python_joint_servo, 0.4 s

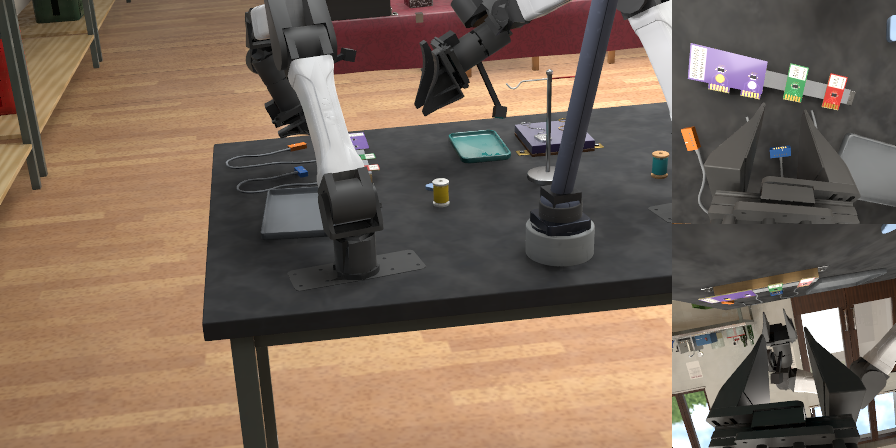R joints 29 29 89 16 41 -36, 452 51 107, 3 89 -45, -100 4 0, 46. L joints -2 44 63 79 66 78, 489 209 70, -8 -41 -91, -99 15 2, 44. Camera -1249 633 674, 89 -21 -40, -26 -96 -7
right.servo_j([0.515, 0.502, 1.556, 0.283, 0.709, -0.629])
right.gripper.move(0.046)
left.servo_j([-0.041, 0.771, 1.096, 1.378, 1.152, 1.365])
left.gripper.move(0.044)

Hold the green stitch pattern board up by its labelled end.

right.servo_j([0.527, 0.525, 1.536, 0.301, 0.702, -0.655])
left.servo_j([-0.019, 0.801, 1.049, 1.420, 1.172, 1.347])
